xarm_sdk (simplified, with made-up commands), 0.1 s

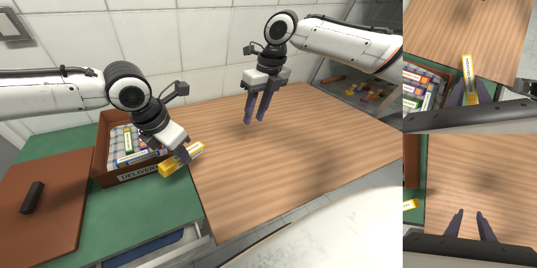R 439 -370 181, 0 0 -100, -5 -100 0, 41. L 416 -99 146, 9 -30 -95, -93 -37 3, 31. Base. Head -25 44. Camera 144 -35 501, 65 -30 -69, -42 -91 0
right.set_servo_cartesian([439.3, -370.0, 181.2, -179.9, 0.1, -3.1])
right.set_gripper_position(270)
left.set_servo_cartesian([416.4, -99.4, 146.2, 178.2, -18.0, -67.6])
left.set_gripper_position(204)
base.move(0.0, 0.0, 0.0)
head.move(-25.0, 44.0)

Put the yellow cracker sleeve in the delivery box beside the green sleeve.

right.set_servo_cartesian([439.2, -369.9, 181.2, -180.0, 0.1, -3.1])
left.set_servo_cartesian([454.4, -69.2, 147.4, 179.4, -17.1, -58.9])
left.set_gripper_position(186)
